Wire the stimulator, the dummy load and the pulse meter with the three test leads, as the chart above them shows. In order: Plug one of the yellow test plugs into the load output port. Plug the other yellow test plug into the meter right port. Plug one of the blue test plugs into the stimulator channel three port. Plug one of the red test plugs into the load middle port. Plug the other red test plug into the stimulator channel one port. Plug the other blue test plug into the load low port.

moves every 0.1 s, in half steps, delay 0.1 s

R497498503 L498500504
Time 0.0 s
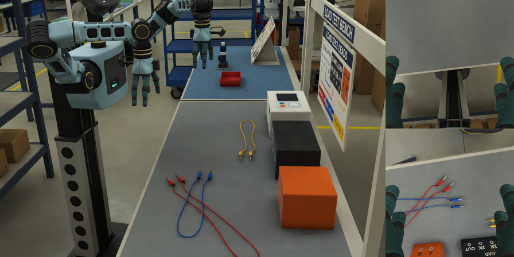C524 R456616590500600500525500597112t519434631i519566631m481566631r481434631e380562577 L506607664500600500475500403112t519566631i519434631m481434631r481566631e470566730

R497500503
Re503494497 Le503496500
Re505486496 L497500503e505488503
R500500503e505478493 Le507480505
Re506470492 Le509472508
Re506464492 Le511468509
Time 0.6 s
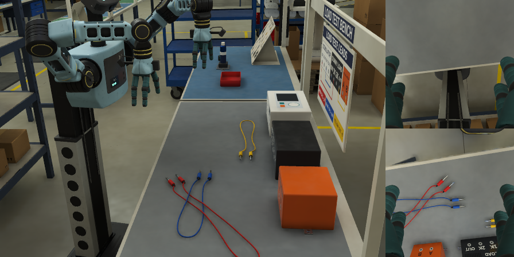C524 R456616590500600500525500597112t519434631i519566631m481566631r481434631e380561576 L506607664500600500475500403112t519566631i519434631m481434631r481566631e471564731

Re505458490 Le512462511
Re507456489 Le513460510
Re508454488 Le512458508
Re509454489 Le512460508
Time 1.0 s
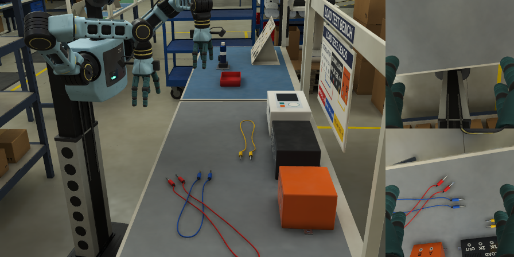C524 R456616590500600500525500597112t519434631i519566631m481566631r481434631e381555575 L506607664500600500475500403112t519566631i519434631m481434631r481566631e472559732

R497498503e509456492 Le512462505
Re509460492 Le511466504
Re508466494 L498498504e508472503
Re509474495 Le507478502
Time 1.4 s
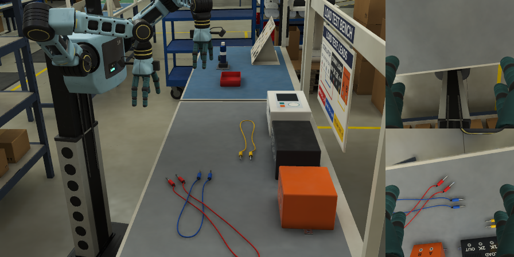C524 R456616590500600500525500597112t519434631i519566631m481566631r481434631e382547573 L506607664500600500475500403112t519566631i519434631m481434631r481566631e474551734

R497496503
hold
hold
hold
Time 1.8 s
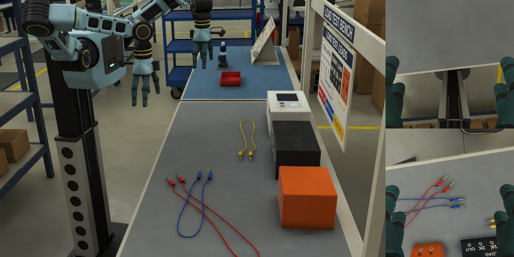C524 R456616590500600500525500597112t519434631i519566631m481566631r481434631e383545572 L506607664500600500475500403112t519566631i519434631m481434631r481566631e475550734

R498498504
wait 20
B501499501
B504494504
B508487508
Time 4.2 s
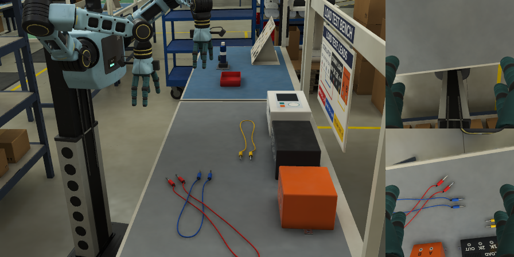C524 R456616590500600500525500597112t519434631i519566631m481566631r481434631e383545572 L506607664500600500475500403112t519566631i519434631m481434631r481566631e475550734

L500500497 B513479513
B518471518
B524464523
B528458527
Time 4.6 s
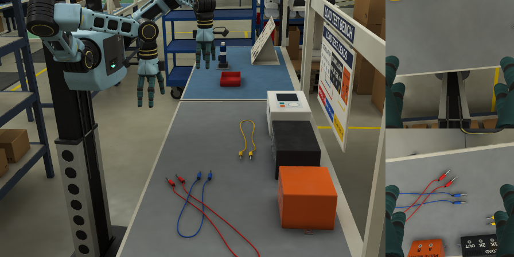C524 R464615583500600500521500598112t519434631i519566631m481566631r481434631e394545559 L510607659500600500479500402112t519566631i519434631m481434631r481566631e477550725

B531453530
B534448533
B537445536
B539442537
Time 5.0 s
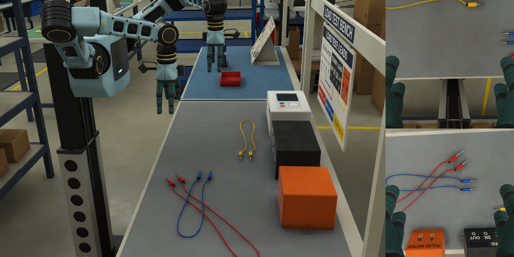C524 R481616567500600500512500599112t519434631i519566631m481566631r481434631e414545536 L521607646500600500488500401112t519566631i519434631m481434631r481566631e481550709

B540440538
B540440539
B540441539
B539442537
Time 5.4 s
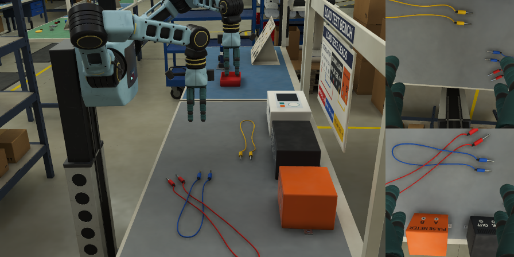C524 R505616549500600500501500600112t519434631i519566631m481566631r481434631e441545512 L535607633500600500499500400112t519566631i519434631m481434631r481566631e489550692

B537445535
B534449533
B531453530
B527458526
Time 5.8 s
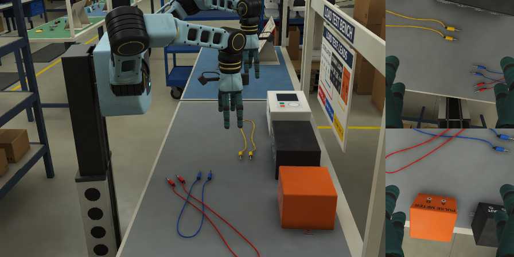C524 R527616536500600500491500600112t519434631i519566631m481566631r481434631e467545494 L549607623500600500509500400112t519566631i519434631m481434631r481566631e496550677

B523465522
B518472518
B513480513
B508487508
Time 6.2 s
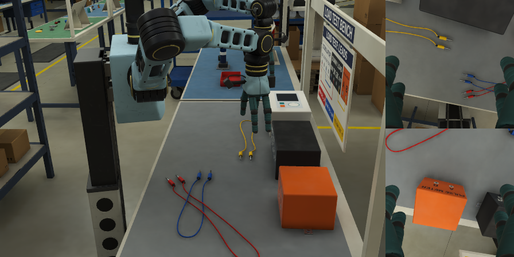C524 R542616529500600500485500599112t519434631i519566631m481566631r481434631e482545484 L558607617500600500515500401112t519566631i519434631m481434631r481566631e501550669

hold
hold
hold
hold
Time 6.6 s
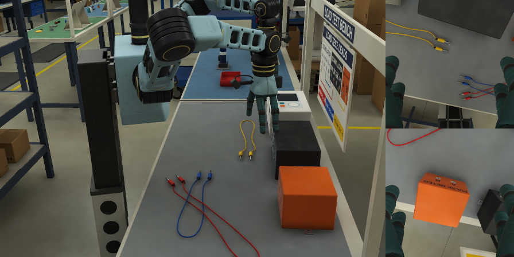C524 R544616529500600500484500599112t519434631i519566631m481566631r481434631e484545483 L559607617500600500516500401112t519566631i519434631m481434631r481566631e502550669

hold
R500500494t500501500i500499500m500499500r500501500 L500504500500498500500t500499500i500501500m500501500r500499500
R496500477t500512500i500488500m500488500r500512500 L493520504500488500500t500488500i500512500m500512500r500488500
R491498452 L483544511500474497500t500488500r500488500
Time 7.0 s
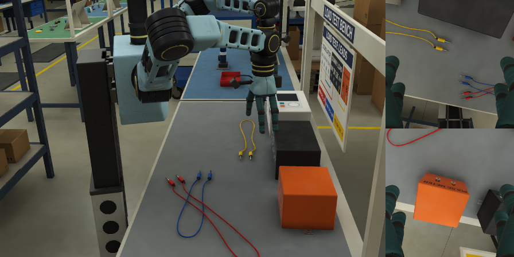C524 R544616529500600500484500599112t519434631i519566631m481566631r481434631e484545483 L559607616500600500516500401112t519566631i519434631m481434631r481566631e502550668

R485498415t500511499i500489499m500489499r500511499 L470582518502454496500t500489500i500511500m500511500r500489500
R485498387t500511499i500490499m500490499r500510499 L461616522500436494500t500489500i500511500m500511500r500489500
R485500387t500512496i500489498m500489498r500511498 L453642525503422495500t500489497i500511499m500511499r500489499e497508521
R488500405t500513488i500488491m500488491r500512491 L450654527503416495500t500489491i500511494m500511494r500489494e502508512
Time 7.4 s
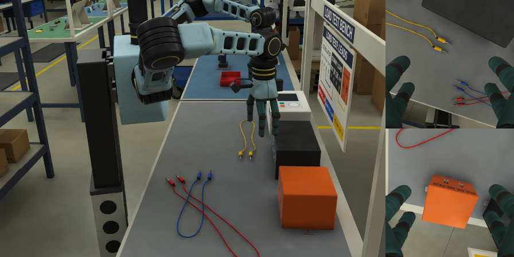C524 R542615516500600501484499599081t519452631i519550631m481550631r481450631e475552476 L556620619502600501540500408082t519548631i519450631m481450631r481550631e502551672

R492500438t500517483i500485486m500485486r500515486 L448660529503412495500t500485484i500512488m500512488r500488488e511516501
Rt500514485i500484483m500484483r500516483 L445662528503412495500t500485484i500516483m500516483r500484483e523542509
Rt500510490i500487487m500487487r500513487 L442662528505410496500t500489488i500513485m500513485r500486485e534572521
Rt500508495i500491491m500491491r500509491 L443662525505412496500t500491493i500510489m500510489r500490489e541598526
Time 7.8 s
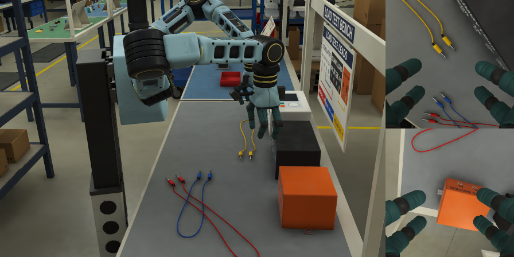C524 R541616506500600501484499599047t519470615i519534619m481534619r481466619e471553475 L549642622503600504573501432051t519531616i519464621m481464621r481536621e503553673

Rt500509498i500492495m500492495r500508495 L448662526505412496500t500492496i500508493m500508493r500492493e541614526
Rt500509499i500492497m500492497r500508497 L461660528505416496500t500491498i500508496m500508496r500492496e535630528
Rt500506499i500491498m500491498r500509498 L491646539505432496500t500494499i500509498m500509498r500491498e525636529
Rt500506498i500495497m500495497r500504497 L524628550503450497500t500498500i500501499m500501499r500497499e514624525
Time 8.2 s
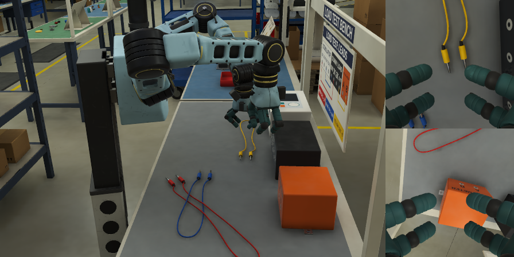C524 R542616505500600500484500599023t519482610i519521610m481521610r481479610e471553475 L541670627501600509597501477025t519519609i519478610m481478610r481522609e510574678

Rt500501500i500496500m500496500r500504500 L545596556503470497500t500495498i500504497m500504497r500492497e506592516
Rt500503498i500495498m500495498r500505498 L548566551502484499500t500498500i500504500m500504500r500497500
Rt500498501i500499501m500499501r500502501 L535536535t500497498i500507497m500507497r500495497
Rr500500501 L520516520t500501501i500502501m500502501r500500501
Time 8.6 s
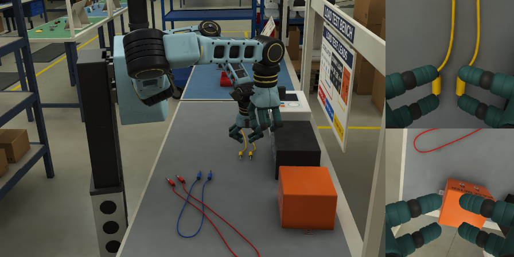C524 R542616506500600500484500599013t519486608i519515608m481515608r481485608e471553475 L547685634500599510600501494016t519515608i519483608m481483608r481516608e511587680

Rt500498501
hold
hold
hold
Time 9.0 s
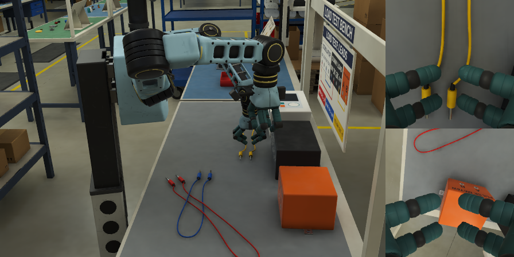C524 R541616505500600500484500599016t519484609i519516609m481516609r481484609e471553475 L549686636500599510600500495016t519516609i519484609m481484609r481516609e511587680

hold
hold
R494496502 L497498503
hold
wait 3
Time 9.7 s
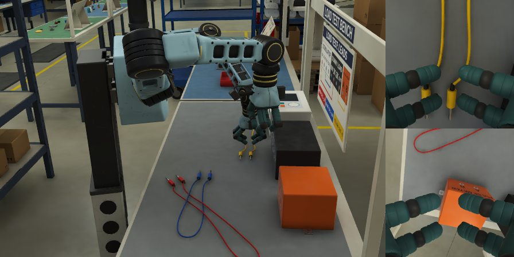C524 R541615505500600500484500599016t519484609i519516609m481516609r481484609e471553475 L549686636500599510600500495016t519516609i519484609m481484609r481516609e511587680

L500516497500504500500
L503532492500508500500
L505546490500510500500
L505548490500510497500e505542485
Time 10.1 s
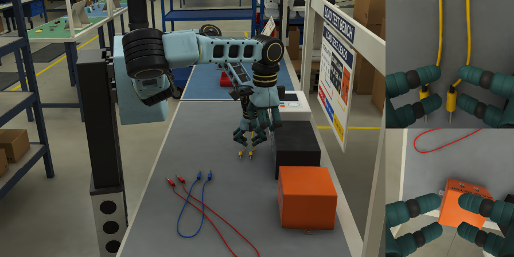C524 R541615505500600500484500599016t519484609i519516609m481516609r481484609e471553475 L550689635500599510600501493016t519516609i519484609m481484609r481516609e511589679

L503544495e502544490
L500536500e497540500
L498522501
hold
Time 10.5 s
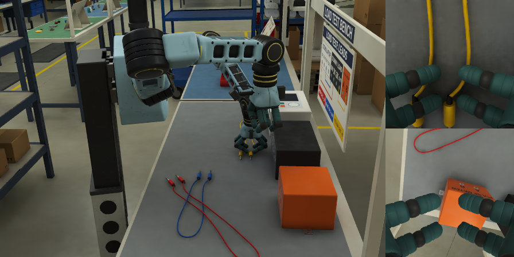C524 R541615506500600500484500599016t519484609i519516609m481516609r481484609e471553475 L551696634501599511599500489016t519516609i519484609m481484608r481516608e512596677

R497498503 L497506503500500500500t500495500i500505500m500504501r500496501
Lr500496501
Lt500495500i500505500m500504501r500496501
Lt500495500i500505500m500504501r500496501
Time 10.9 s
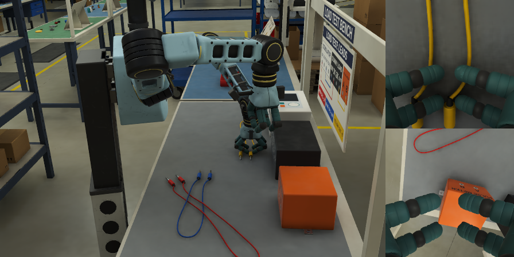C524 R541615505500600500484500599016t519484609i519516609m481516609r481484609e471553475 L550696634501599510599500489008t519512609i519488609m481487608r481513608e512596678

Lt500495500i500505500m500504501r500496501
Lt500495500i500505500m500504501r500496501
Lt500495500i500505500m500499501r500496501
Lt500495500i500505500r500501501
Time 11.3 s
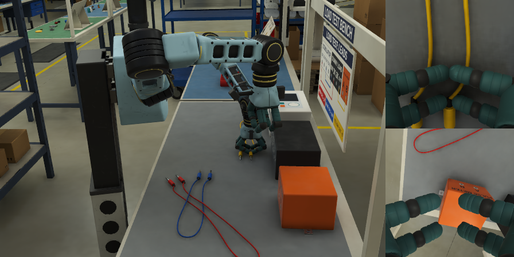C524 R541615506500600500484500599016t519484609i519516609m481516609r481484609e471553475 L551696634501599510599500489000t519506609i519493609m481490608r481510608e512596678

Lt500494500i500505500
Lt500495499i500506499
L496504501t500498497i500503497m500500501r500500501
Lt500495495i500507494m500504498r500496498
Lt500493493i500510491m500507496r500493496
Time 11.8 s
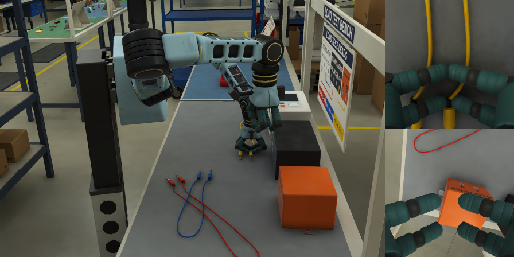C524 R541615506500600500484500599016t519484609i519516609m481516609r481484609e471553475 L551696634501599510599500489000t519504611i519493611m481489608r481510608e512596678

Lt500492493i500512490m500509495r500491495
hold
L497498503m500507496
L497490503
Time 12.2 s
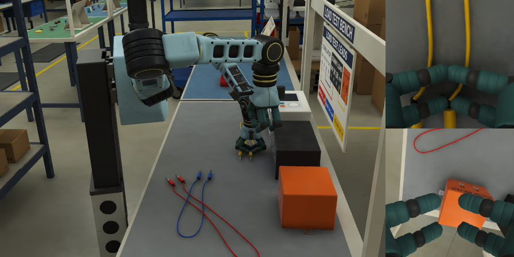C524 R541615506500600500484500599016t519484609i519516609m481516609r481484609e471553475 L550696634501599510599500489000t519504610i519494610m481491607r481508607e512596677

L492476499500500500500
L485462495497500500500
L474450488496500501500
L463442484493500501500
